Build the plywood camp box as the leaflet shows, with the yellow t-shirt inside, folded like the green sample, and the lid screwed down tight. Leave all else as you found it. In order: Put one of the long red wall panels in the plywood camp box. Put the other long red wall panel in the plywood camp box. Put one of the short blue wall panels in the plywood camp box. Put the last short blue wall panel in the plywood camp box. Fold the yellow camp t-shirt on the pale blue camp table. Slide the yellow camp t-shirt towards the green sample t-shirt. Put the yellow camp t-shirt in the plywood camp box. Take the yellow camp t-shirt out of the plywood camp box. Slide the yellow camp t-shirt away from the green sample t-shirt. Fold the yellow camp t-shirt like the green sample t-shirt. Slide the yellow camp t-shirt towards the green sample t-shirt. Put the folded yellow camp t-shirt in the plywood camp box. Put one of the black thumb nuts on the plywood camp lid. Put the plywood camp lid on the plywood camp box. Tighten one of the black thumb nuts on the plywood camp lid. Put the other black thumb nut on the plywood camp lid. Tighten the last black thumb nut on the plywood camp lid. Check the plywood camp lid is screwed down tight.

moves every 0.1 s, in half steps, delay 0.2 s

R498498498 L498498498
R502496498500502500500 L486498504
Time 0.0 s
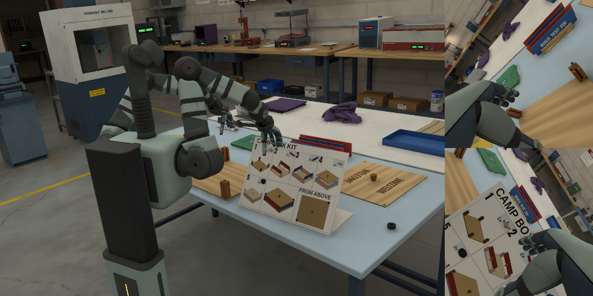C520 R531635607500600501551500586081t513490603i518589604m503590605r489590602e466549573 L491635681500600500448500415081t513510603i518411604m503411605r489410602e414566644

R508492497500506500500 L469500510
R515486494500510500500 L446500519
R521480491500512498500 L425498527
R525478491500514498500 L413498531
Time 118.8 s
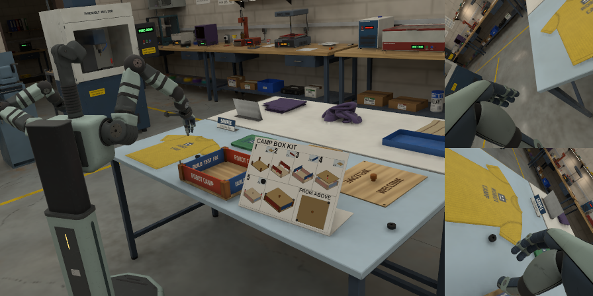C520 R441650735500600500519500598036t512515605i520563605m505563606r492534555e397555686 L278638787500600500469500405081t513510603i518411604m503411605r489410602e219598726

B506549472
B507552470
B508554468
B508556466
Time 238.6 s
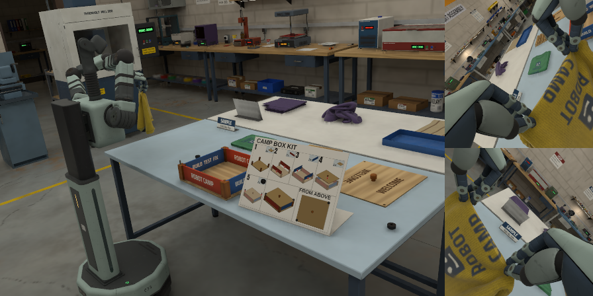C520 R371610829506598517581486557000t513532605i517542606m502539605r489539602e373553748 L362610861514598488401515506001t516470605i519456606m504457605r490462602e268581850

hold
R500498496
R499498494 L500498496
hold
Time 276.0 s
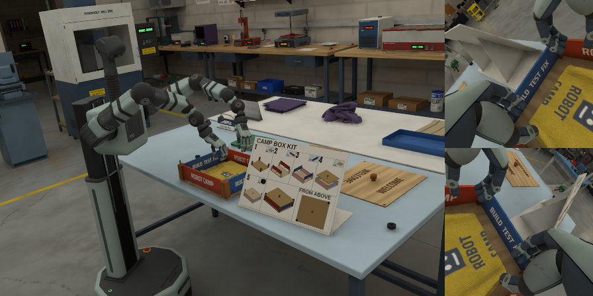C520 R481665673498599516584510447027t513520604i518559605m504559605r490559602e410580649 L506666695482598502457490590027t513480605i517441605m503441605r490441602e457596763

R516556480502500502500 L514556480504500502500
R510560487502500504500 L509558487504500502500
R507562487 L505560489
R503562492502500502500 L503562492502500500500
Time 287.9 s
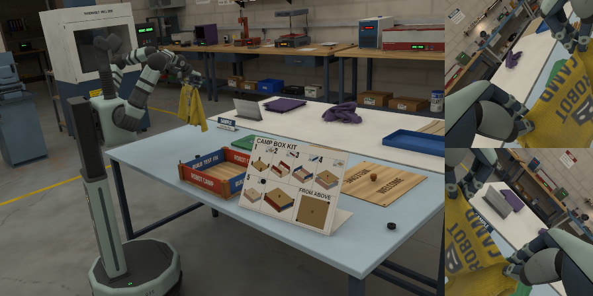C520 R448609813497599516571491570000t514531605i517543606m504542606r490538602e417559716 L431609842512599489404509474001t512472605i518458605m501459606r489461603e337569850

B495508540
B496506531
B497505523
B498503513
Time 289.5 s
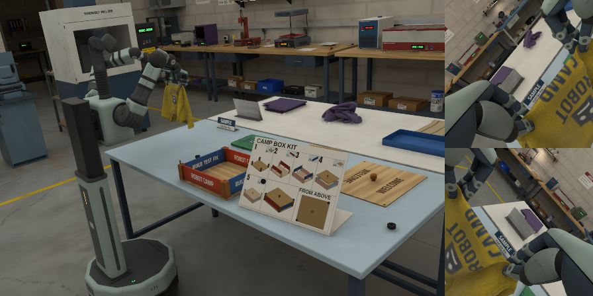C520 R429608833494599515558491581000t515531605i517543606m504542605r490538602e415559736 L407608860514599491410509457001t511472605i518458605m501459606r489461603e310569851

R508502501 L508502501
R521508506502500500500 L521508506502500498500
R535516510502500498500 L535516510
R546518513502500498500 L546520513502498498500
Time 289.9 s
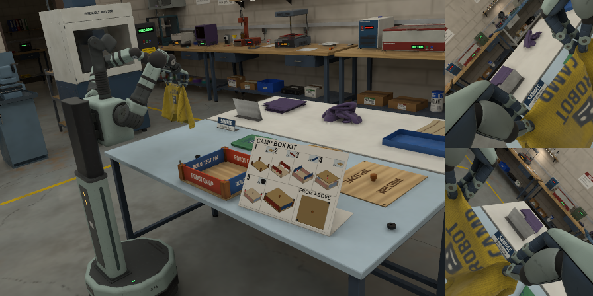C520 R430609834494599516558491581000t515531605i517543606m504542605r490538602e415559736 L408609860514599491410509457001t511472605i518458605m501459606r489461603e310569851

R548520516504500498500 L548518516502498496500
R550520516 L546518515
R546518515504500498500 L546518515502500496500
R544518515504500498500 L546518515503498496500
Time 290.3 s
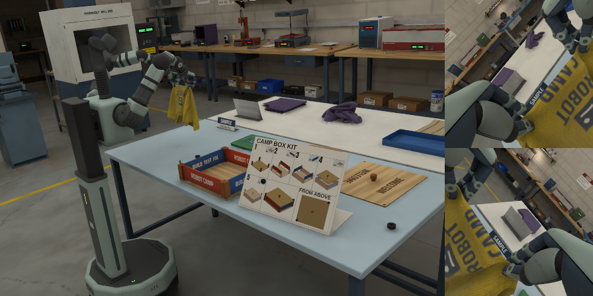C520 R440613838496598517558488581000t515531605i517543606m504542605r490538602e418562739 L418613864516598492411511456001t511472605i518458605m501459606r489461603e318570851

R546518515504500500500 L546520515503498496500
R548520516504500500500 L546520515
R548520516504500498500 L546520517502500496500
R546520517504500498500 L546518517502498496500
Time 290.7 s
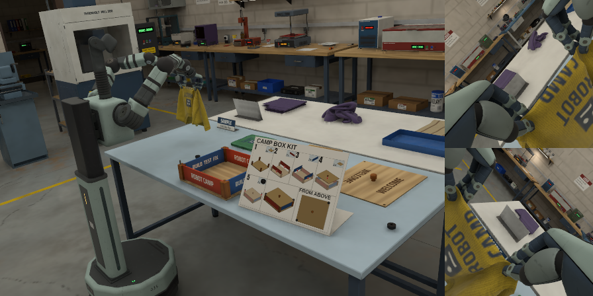C520 R451618841497598520558486580000t515531605i517543606m504542605r490538602e422567743 L429618868519598494411514456001t511472605i518458605m501459606r489461603e327573851

R544518515504500498500 L546518515502498496500
R546518515504502498500 L546518515503498496500
R546518515504502498500 L546518515
R546520517504500498500 L546518515502500496500
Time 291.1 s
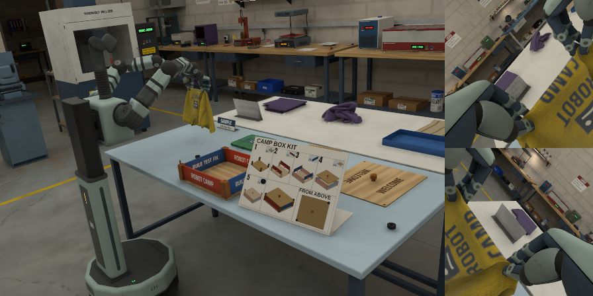C520 R462622846498598522558483580000t515531605i517543606m504542605r490538602e425573747 L439622872521598495412517455001t511472605i518458605m501459607r489461603e337577850

R546522517 L544520515502500496500
R542524517504500498500 L542524517503498496500
R536530516506500497500 L536532516503498496500
R528538513506500497500 L528538515
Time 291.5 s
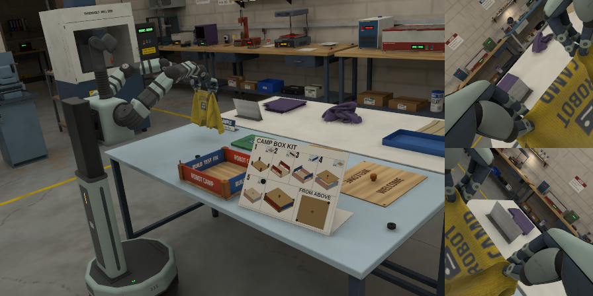C520 R472627850500597524558481579000t515531605i517543606m504542605r490538602e427580753 L450627876523597496413519455001t511472605i518458605m501459607r489461603e347582847

R515544506 L513544509502500496500
R500546498 L498546498
R480538484498500500500 L478538483500500500500
R464528470496500502500 L464528472498500504500e478502521
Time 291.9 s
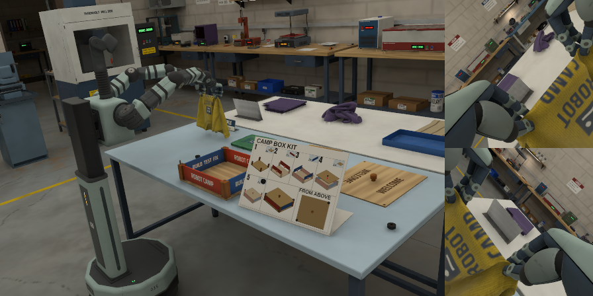C520 R478636853501596526557478579000t515531605i517543606m504542605r490538602e429587757 L455636879526597498413522455001t511472605i518458605m501459607r489461603e354589846

R459518463494500503500 L459520465497500506500e476496517
R459520463493500505500e511492475 L459522463495500509500e478498515
R461522464493498505500 L459522465497502508500
R462522466495498505500 L462522468497502506500
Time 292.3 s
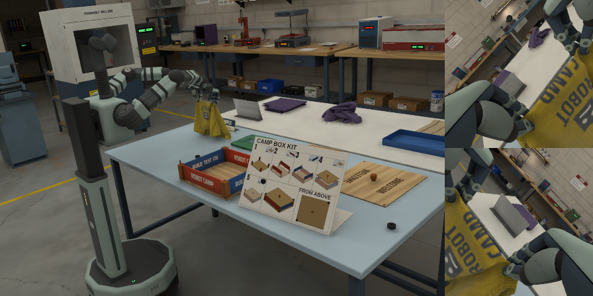C520 R471642847499597523558482580000t515531605i517543606m504542605r490538602e432585752 L448642873523597496413518455001t511472605i518458605m501459607r489461603e348589851

R462520466494498503500 L462522468497500506500
R462520466494498503500 L460520467497500506500
R466516472496500502500 L466516470
R477512479496500502500 L475510479498500504500
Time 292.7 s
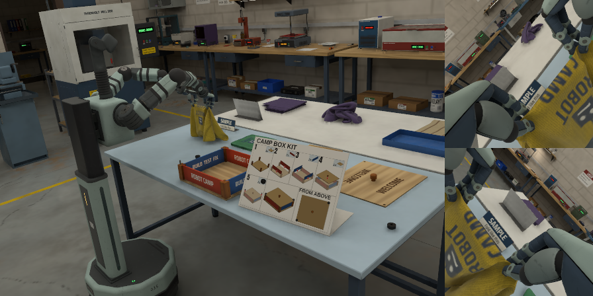C520 R463648840496598519557487581000t515531605i517543606m504542605r490538602e434582745 L440648866518598493411513455001t511472605i518458605m501459607r489461603e342587854

R489506489 L489506489
R495502495498500502500 L496502497
hold
hold
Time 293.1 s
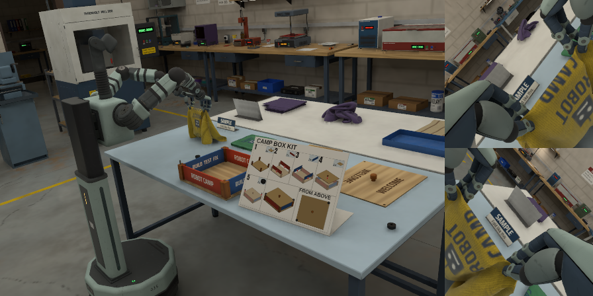C520 R459650836495598517557489581000t515531605i517543606m504542605r490538602e434581743 L436650862515599493411510455001t511472605i518458605m501459607r489461603e339586855

hold
hold
R500498498
hold
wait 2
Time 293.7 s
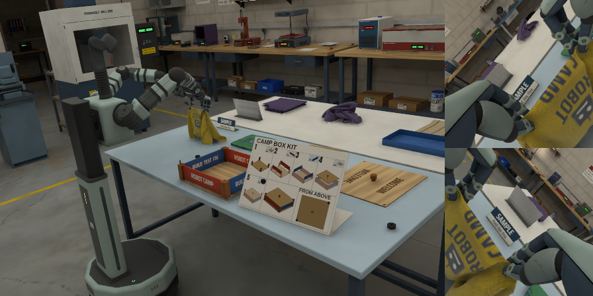C520 R458650836494598516557490581000t515531605i517543606m504542605r490538602e434581743 L436650862515599492411510455001t511472605i518458605m501459607r489461603e339586855

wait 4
R491502493500496498500 L491502493502504502500
R482504486497492494500 L484504486504508503500
R475508479493490493500 L475508479506510503500
R469512474493488491500 L468510472509512505500
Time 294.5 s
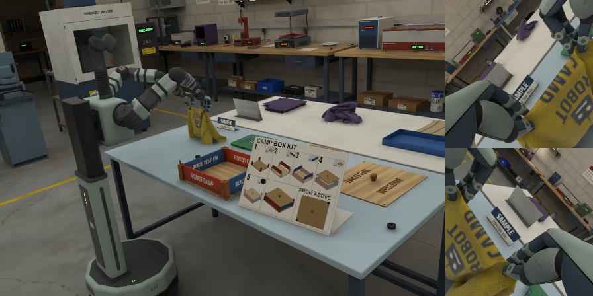C520 R458650836494599516556490582000t515531605i517543606m504542605r490538602e434581742 L436650862515599493411510456001t511472605i518458605m501459607r489461603e339586855

R464512472493486491500 L466512470509514507500
R464514470491486491500 L466514470509516507500
R466516472491486493500 L466516472509514507500
R467518474493488495500 L469518474507510505500
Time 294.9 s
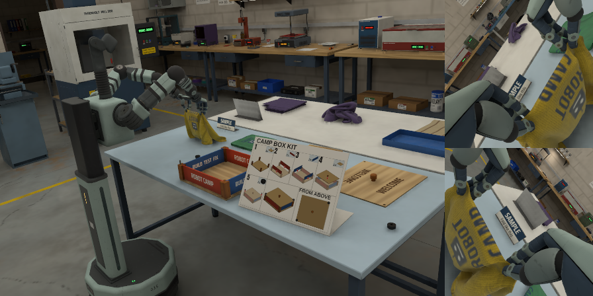C520 R452653831499599511548491587000t515531605i517543606m504542605r490538602e433578740 L430653857510599497407509465001t512472605i518458605m501459607r489461603e335584856

R469522474494494497500 L469522474503506506500e493508507
R471522475494498501500 L471524473501502506500
R471524475 L471524475499500506500
R473526475496500502500 L471526475498500504500
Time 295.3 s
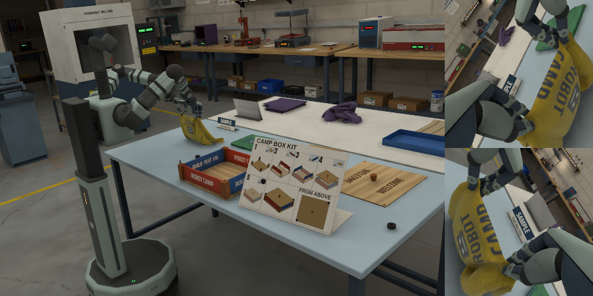C520 R445657825503600506541494591000t515531605i517543606m504542605r490538602e433576739 L423657851506600501404506473001t512472605i518458605m501459607r489461603e333584857

R473526473494500503500 L471526473498500504500
R473524475 L473524475498500504500
R478520481496500500500e506508503 L478520481498500504500
R482516486 L482514486
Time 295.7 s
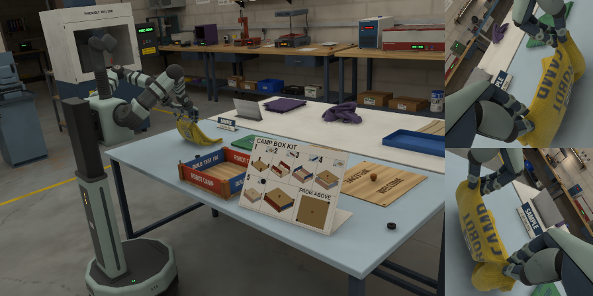C520 R439663820501600502541498591000t515531605i517543606m504542605r490538602e433576738 L417663846502600500404502473001t512472605i518458605m501459606r489461603e332585857

R491506491 L489508493500500502500
hold
R500498498 L498498498
hold
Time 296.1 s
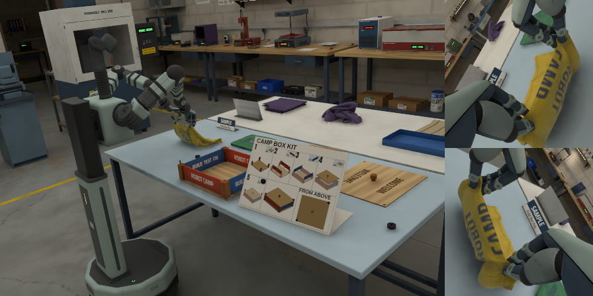C520 R436667817501600500541499591000t515531605i517543606m504542605r490538602e434577738 L413667843500600500404500473001t512472605i518458605m501459606r489461603e332585858

hold
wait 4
R493506495 L493506495
R489514489 L489514489
R484524484 L484524486
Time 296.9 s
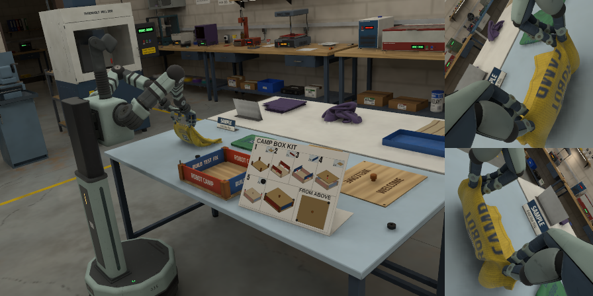C520 R436667817501600500541499591000t515531605i517543606m504542605r490538602e434577738 L413667843500600500404500473001t512472605i518458605m501459606r489461603e332585858

R480530482500502502500 L480528482500498500500
R478532481 L478532481
R478532481 L478532481
R480532480 L480532480500498500500
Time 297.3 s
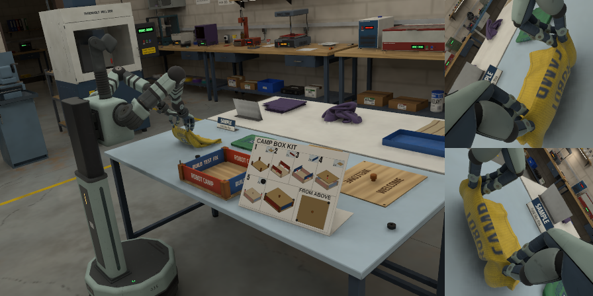C520 R432673814500600500542500591000t515531605i517543606m504542605r490538602e434579739 L410672840500600500404500473001t512472605i518458605m501459606r489461603e332587858

R480532480500502500500 L478534481
R478534481 L478534481e507528509
R478534481500502502500 L480534480498498500500e507528509
R480534480 L480534482
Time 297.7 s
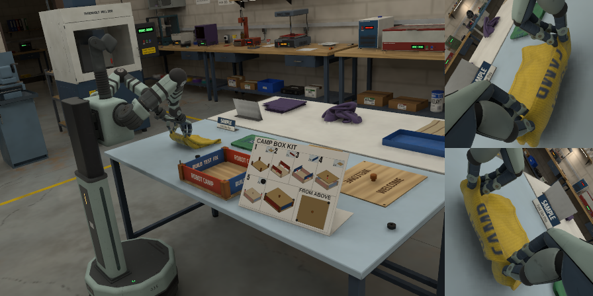C520 R427680810500600500543500590000t515531605i517543606m504542605r490538602e435582741 L405680836500600500404500472001t512472605i518458605m501459606r489461603e334590859

R480534482500502502500 L478534483498496500500
R480536482500504502500 L478534483498496498500
R482534482502504504500 L480534482498498498500
R484528486 L484528486498498498500
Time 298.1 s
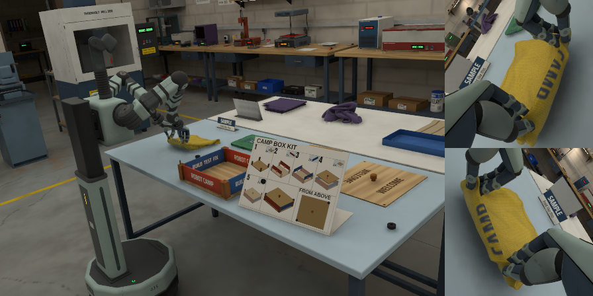C520 R423688807498600500544501590000t515531605i517543606m504542605r490538602e437586744 L401687832500600498405500469001t512472605i518458605m501459606r489461603e336595861

R489520489 L489520489498498500500
R493508493 L493510493
hold
L498498498
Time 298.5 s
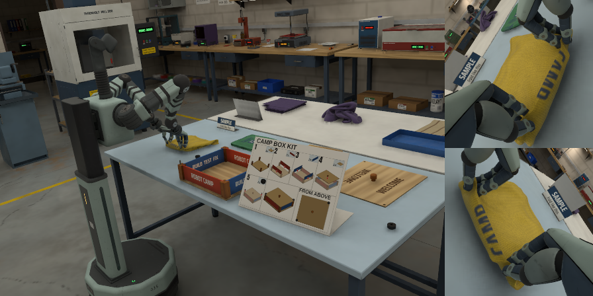C520 R420693804497600501545500589000t515531605i517543606m504542605r490538602e438591747 L398693830501600497405500468001t512472605i518458605m501459606r489461603e337599862

hold
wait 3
R498500496500502500500t500522491i499486494m500495497r500502500 L498498498t503478492i499512495m502507496r500499500
R496500497500502502500t499509495i500498498m499505499r500507500 L496500497t502490496i500500499m502497498r500494500
R493500495498502502500t498493499i501512501m499514501r499519501 L493500495498498502500t501504499i501487501m501486499r499482500
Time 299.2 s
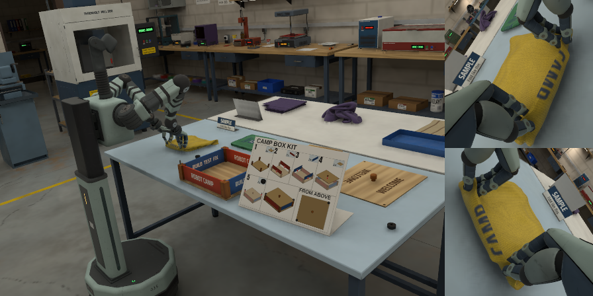C520 R420693804497600501545500589000t515531605i517543606m504542605r490538602e438591747 L398693830501600497405500468001t512472605i518458605m501459606r489461603e337599862

R493500493496502502500t499488499i501515500m499517500r500519500 L493500495t501510500i501483501m501482500r499480500
R493500495t499485500i501518499m500514500r500514500 L493500493498498502500t500512500i500482499m502484499r500486500
R493500495498502502500t499491500i500509499r501508499 L493500493498498504500i500491499m501491500r501492499
R493500493498502502500i500503499m500503500 L493500493498498504500t500503500i500497499m501497500
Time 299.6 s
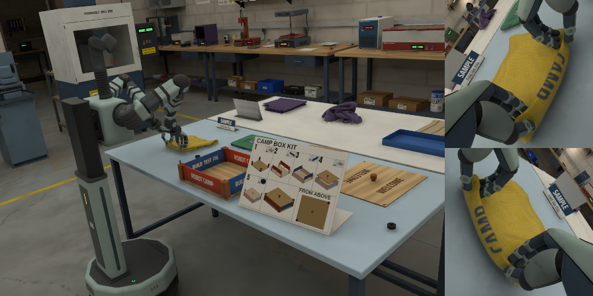C520 R419694803495600500547502588013t513527604i518552606m503553606r489553603e437590747 L397693829500600496406498467014t513475604i518448606m502448605r489447603e337599861

R493500493496502502500i500499500r500502500 L493500493498498502500i500501500
R491500493496502502500e502504500 L493500493498498502500m500501500
R491500495498502502500t500501500 L493500495498498502500t500499500
R493500495498502502500 L495500495498500502500
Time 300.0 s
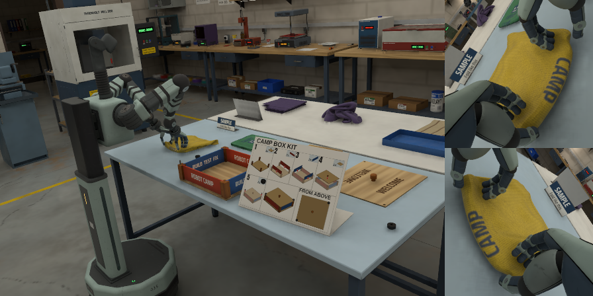C520 R418694802494600498548505588030t512518604i518561605m503561605r490561602e437590748 L396694828497600494406496466031t513482604i518439605m504439605r490439602e338599861

L495500495498500502500
hold
R498498498 L498498498
hold
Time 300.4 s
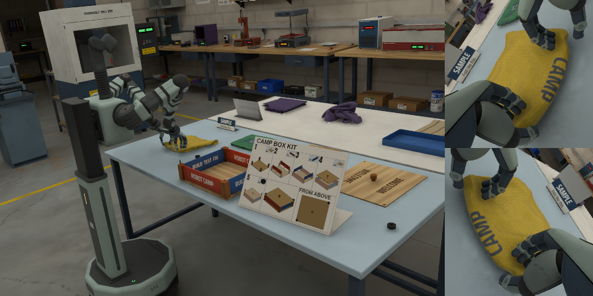C520 R417694801492600497549507587029t512519604i518560605m503561605r489561602e437591748 L395694827496600493406494465029t513482604i518440605m504440605r490439602e339598861

hold
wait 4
R498484498502500500500 L498484498500500498500
R500464498506500499500 L498464498502500496500
R504444500508500499500 L502444502501498492500
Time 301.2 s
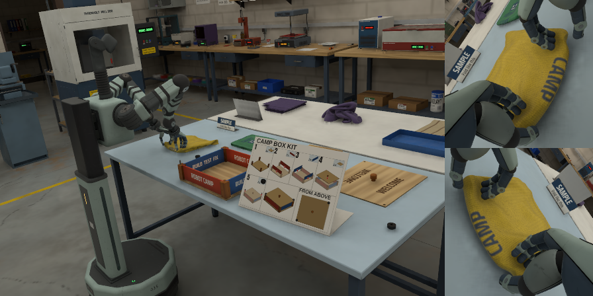C520 R417694801492600497549507587029t512519604i518560605m503561605r489561602e437590748 L395694827496600493406493465029t513482604i518440605m504440605r490439602e339598861

R508434503510500497500 L507434507501498490500e466468502
R526440515508500499500 L521440522501498492500e464480506
R544456529504502502500 L535456538500498496500e472488505
R557468538 L546468551498498498500
